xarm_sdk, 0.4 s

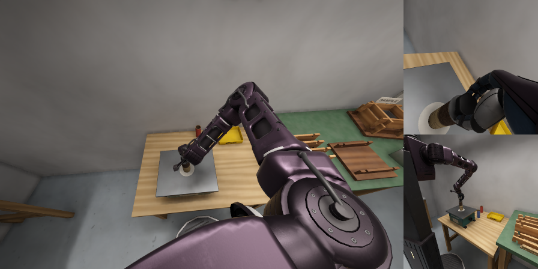R 441 -85 309, -1 0 -100, 100 9 -1, 35, tips 13 15 105, 18 63 106, 3 62 105, -10 57 102, -24 58 92. Base. Head -25 53. Camera 118 -33 933, 54 -25 -80, -42 -91 0
arm.set_servo_cartesian([441.2, -85.0, 309.0, -179.4, 0.0, 95.1])
arm.set_gripper_position(366)
arm.move_thumb(13.2, 15.2, 104.6)
arm.move_index(18.0, 63.0, 105.7)
arm.move_middle(3.1, 62.1, 105.1)
arm.move_ring(-10.4, 56.7, 101.8)
arm.move_little(-23.6, 58.3, 92.1)
base.move(0.0, 0.0, 0.0)
head.move(-24.9, 53.2)

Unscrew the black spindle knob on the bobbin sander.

arm.set_servo_cartesian([441.0, -85.7, 309.7, -180.2, -0.3, 149.9])
arm.set_gripper_position(210)
arm.move_thumb(12.9, 29.0, 101.5)
arm.move_index(17.3, 51.4, 103.6)
arm.move_middle(3.1, 59.1, 104.1)
arm.move_ring(-10.4, 56.6, 101.8)
arm.move_little(-23.5, 58.1, 92.1)
base.move(0.0, 0.2, 0.0)
